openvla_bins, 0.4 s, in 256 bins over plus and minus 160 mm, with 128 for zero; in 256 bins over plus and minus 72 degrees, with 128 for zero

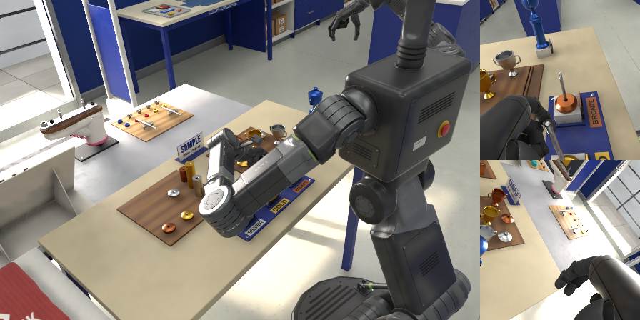R 411 -484 1602, 6 81 58, -99 -4 14, 69, tips 15 5 124, 23 89 126, 7 88 126, -10 40 66, -21 39 60. L 87 51 1340, 44 82 36, -39 54 -75, 34, tips 15 -13 110, 15 -81 111, 6 -43 74, -9 -40 64, -21 -39 58. Base. Camera 926, -6 -82 -58

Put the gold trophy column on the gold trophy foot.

128 128 128 128 128 128 184 128 128 128 128 128 128 128 128 128 128 128 128 128 128 128 124 75 90 128 128 128 91 128 128 128 128 128 128 128 128 128 128 128 129 128 128 129 128 128 128
